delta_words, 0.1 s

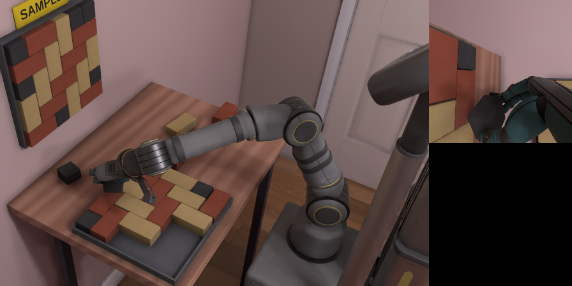R -180 846 821, -1 83 56, -100 1 -3, 38, tips 13 13 105, 18 64 105, 3 64 105. Base. Camera 940, 5 66 75, 100 -7 0

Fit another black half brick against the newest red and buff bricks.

R right 22 near 60 cw 13 close 15t502526494i499483496m500491498 B500500500
